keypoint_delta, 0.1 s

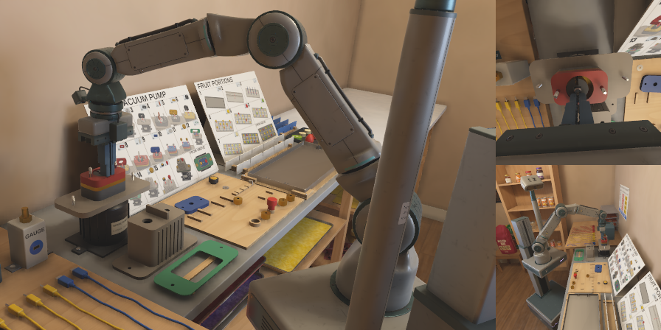R -273 384 915, 0 100 0, 50 0 87, 3. Base. Camera 563, 3 35 93, 100 -9 0

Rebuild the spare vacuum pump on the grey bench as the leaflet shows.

R500500500495500490506500509 B500500500
